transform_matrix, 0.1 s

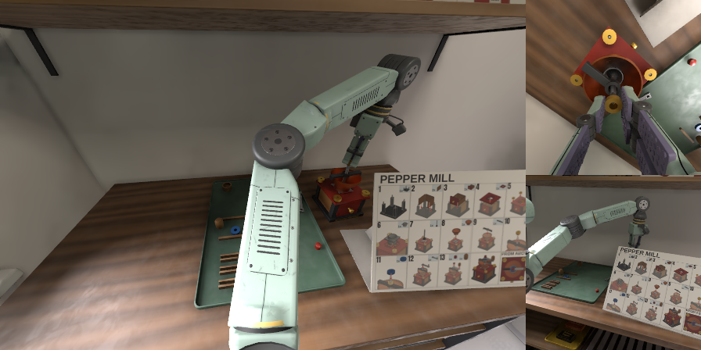R 762 -256 218, 7 11 -99, -84 54 0, 20. Base. Camera 244 5 496, 82 5 -57, 6 -100 0
matrix: -0.539 -0.839 0.070 0.762 -0.832 0.544 0.106 -0.256 -0.128 -0.001 -0.992 0.218; gripper: 0.020
base: 0.000 0.000 0.000

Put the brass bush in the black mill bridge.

matrix: -0.539 -0.839 0.070 0.762 -0.833 0.544 0.106 -0.256 -0.127 -0.001 -0.992 0.213; gripper: 0.014
